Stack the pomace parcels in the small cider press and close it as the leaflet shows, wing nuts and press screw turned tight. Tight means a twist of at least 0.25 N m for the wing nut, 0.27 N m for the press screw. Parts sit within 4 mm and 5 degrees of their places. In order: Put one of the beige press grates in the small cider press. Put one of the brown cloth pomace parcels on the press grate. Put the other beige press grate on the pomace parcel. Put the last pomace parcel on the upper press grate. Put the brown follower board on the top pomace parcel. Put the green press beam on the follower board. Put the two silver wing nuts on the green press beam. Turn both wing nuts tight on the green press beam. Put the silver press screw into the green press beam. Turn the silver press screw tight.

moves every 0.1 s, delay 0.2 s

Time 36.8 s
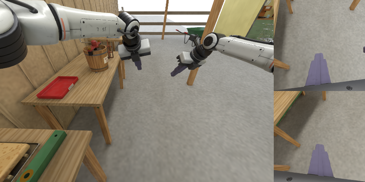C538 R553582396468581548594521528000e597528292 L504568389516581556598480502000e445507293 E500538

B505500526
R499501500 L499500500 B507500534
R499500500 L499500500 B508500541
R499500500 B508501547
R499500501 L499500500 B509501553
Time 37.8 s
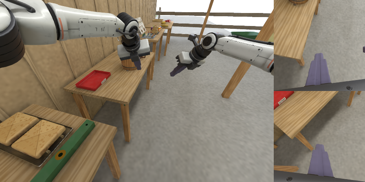C538 R552582396468581548594521528000e594528295 L503568389516581556598479501000e442506292 E500538

B514501579
B514501581
R500500500 B514501583
B514501583
B514501583
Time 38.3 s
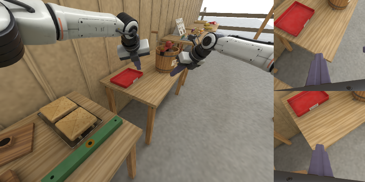C538 R552582396468582548594521528000e594528296 L503568389516581556598479501000e442506292 E500538

B514501583
B514501582
B514501579
B513501576
B513501573
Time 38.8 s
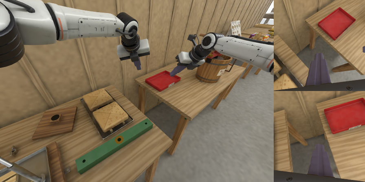C538 R552582396468582548594521528000e594528296 L503567389516581556598479501000e442506292 E500538

B512501569
B511501565
R501500500 B510501560
B509500554
L501500500 B508500547
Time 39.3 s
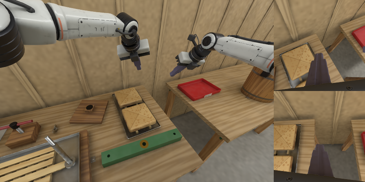C538 R552582396468582548594521528000e595528295 L503568389516581556598479501000e443506292 E500538

B507500541
R501500499 B506500534
B505500527
R502499500 L501500500 B504500520
B502500512
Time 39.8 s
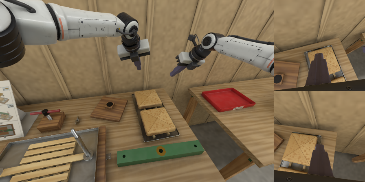C538 R553583396468582548594520528000e596528293 L503568389516581556598479501000e444506293 E500538

R501500500 L502500499 B501500505
R501500499
hold
hold
hold
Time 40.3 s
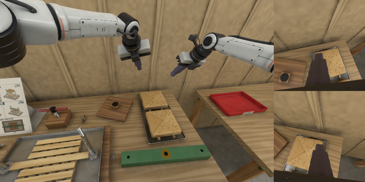C538 R553582396468581548594521528000e597528292 L504568388516581556598479501000e445506293 E500538

R500507500 L500508500
R500516500 L500518500
R499530499 L500532500
R499540499 L499544499
R499547499 L499551498
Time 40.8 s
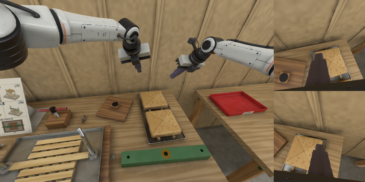C538 R553589396468581548594521528000e598531292 L504575388516581556598480501000e445509294 E500538

R499548500e497521502 L499552498e498525509
R498547499500499500500e495520502 L500552498500499500500e497531509
R499543499 L499552499e499533508
R499533499 L499551499e501534507
R500520500 L499548499e501534505
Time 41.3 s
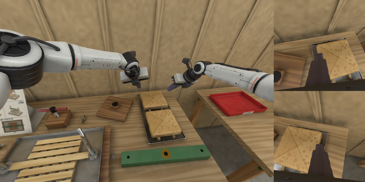C538 R552615395467582548594521529000e596543293 L503603387516582556598480502000e444523298 E500538

R500509500 L500536499
L500522500
L500509500
hold
L500500500
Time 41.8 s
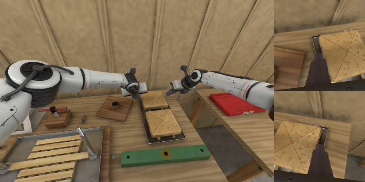C538 R552620395467581548594521529000e595546293 L503620387516581556598480502000e445534300 E500538

hold
R500501500 L500501501
R500505503 L500505504
R500510506 L500510506
R500517506 L500517505
R501521503 L500521503
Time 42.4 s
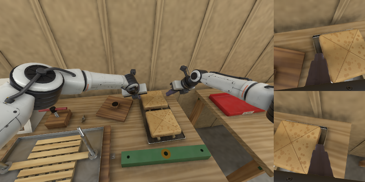C538 R552622397467582548594521529000e593548294 L503622389516581556598480502000e446537300 E500538

R500519501 L501519501
R499514500 L501515501
R495508499 L505508501
R491503499 L510503501
R487500499 L514499502
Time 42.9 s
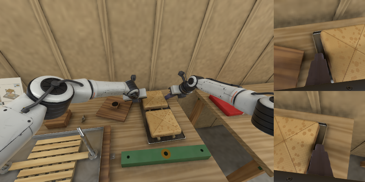C538 R551630397467582548594521529000e589554295 L504631389516582556598480502000e450544299 E500538

R486499498501500500500 L513500502
R485499498 L513500501
hold
L511500499
hold
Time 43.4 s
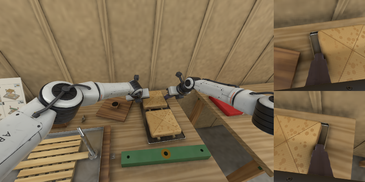C538 R549631397470582549594518527000e589553295 L507631391513582556598482504000e455547299 E500538

R488498498 L510499499
R488492498 L509492499
R488484498 L508484499
R485474495500499502500e507482500 L505474496
R480469490e510476499 L500469492501503497500
